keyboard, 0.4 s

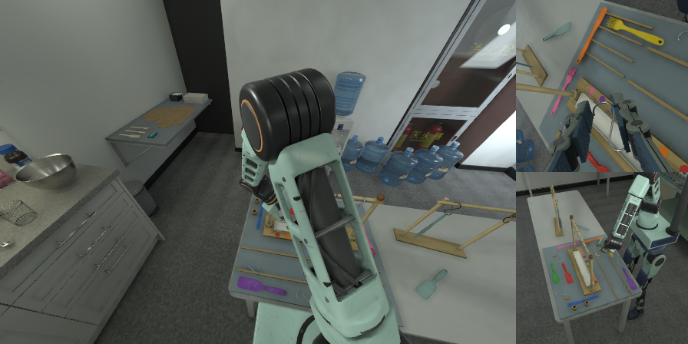R 175 586 346, 69 71 -15, -64 49 -59, 27. Base. Camera 1599, 0 67 74, 100 0 0

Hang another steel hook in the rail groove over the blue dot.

> d71 r69 s10 k14 q13 l2 x2
